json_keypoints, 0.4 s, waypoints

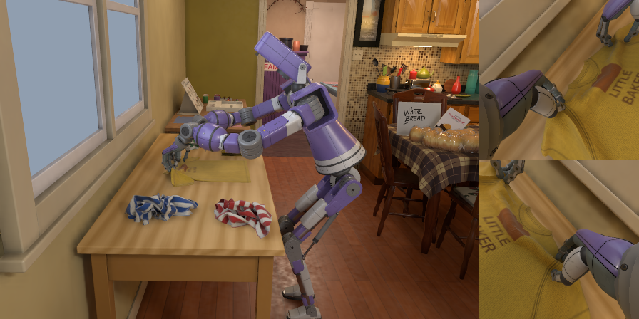R 673 -124 815, 5 2 -100, 90 42 5, 28, tips 16 29 122, 21 70 124, 4 75 124, -13 74 122. L 674 131 853, -1 0 -100, -91 42 1, 0, tips 18 -46 122, 22 -59 126, 5 -52 123, -12 -51 122. Base. Camera 407 1866 1450, -2 -95 -30, -100 1 2
{"right": {"points": [667.2, -125.9, 934.7, 651.1, -134.0, 813.7, 694.2, -113.8, 816.0], "thumb": [16.0, 29.4, 122.2], "index": [20.9, 69.5, 124.1], "middle": [3.7, 74.5, 124.4], "ring": [-12.6, 73.6, 121.8]}, "left": {"points": [674.7, 131.4, 973.0, 664.6, 135.7, 853.1, 682.7, 127.3, 852.9], "thumb": [17.6, -45.6, 122.0], "index": [21.8, -58.6, 125.9], "middle": [5.0, -52.1, 123.1], "ring": [-12.3, -51.0, 121.7]}, "base": [0.0, 0.0, 0.000]}

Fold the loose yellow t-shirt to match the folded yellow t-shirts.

{"right": {"points": [667.0, -126.1, 930.6, 653.7, -132.9, 809.7, 692.1, -114.9, 811.9], "thumb": [15.3, 30.0, 123.2], "index": [20.9, 66.5, 124.0], "middle": [3.7, 69.5, 124.4], "ring": [-12.6, 65.2, 121.8]}, "left": {"points": [675.0, 131.4, 973.0, 664.9, 135.7, 853.1, 683.0, 127.3, 852.9], "thumb": [21.0, -80.4, 99.6], "index": [19.4, -31.5, 112.1], "middle": [4.7, -44.6, 118.7], "ring": [-12.3, -50.9, 121.7]}, "base": [-0.1, 0.0, 0.000]}
